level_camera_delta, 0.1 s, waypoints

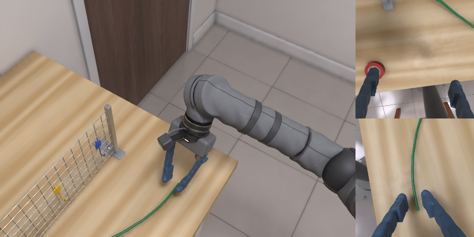R 23 838 420, -24 91 -33, -79 1 62, 25. L -206 726 71, 0 100 0, 77 0 64, 124. Camera 891, 3 81 59, 100 -4 0

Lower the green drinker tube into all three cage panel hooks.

R500508500500493502500 L500500500
